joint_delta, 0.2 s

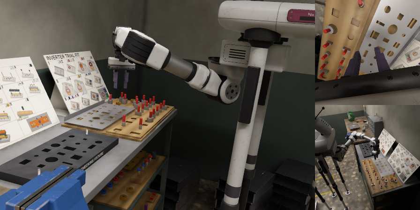R joints -55 110 81 108 68 91 -12, 696 -21 1027, 0 -1 -100, 68 74 -1, 34. Torso joints 618. Camera -31 1107 1294, 42 -87 -25, -89 -45 9

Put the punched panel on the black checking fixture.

R513506536481506472368500
